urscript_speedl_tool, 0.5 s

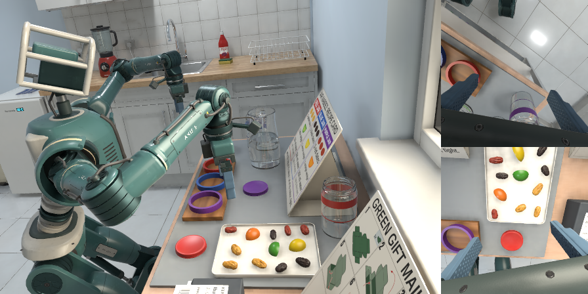R -38 424 775, 3 100 0, 14 0 -99, 110. L -211 419 1359, 0 100 0, -24 0 97, 110. Base. Camera 637, -5 39 92, 99 12 0

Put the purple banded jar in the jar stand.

speedl(in_tool([-0.005, 0.004, 0.002, 0.00, -0.04, 0.03]), a=5) # right
rq_move(0) # right
speedl(in_tool([-0.012, 0.005, 0.004, 0.00, 0.00, 0.00]), a=5) # left
rq_move(0) # left
set_base([0.000, 0.000, 0.000])
